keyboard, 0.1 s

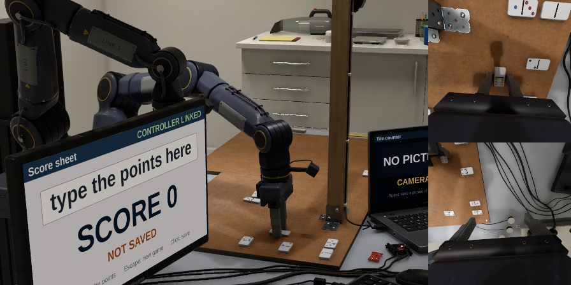R -99 448 1446, 0 100 0, -36 0 -93, 110. L 142 632 1559, 7 100 -2, -37 0 -93, 33. Camera 647, 0 26 97, 100 2 0

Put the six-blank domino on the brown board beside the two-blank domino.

-
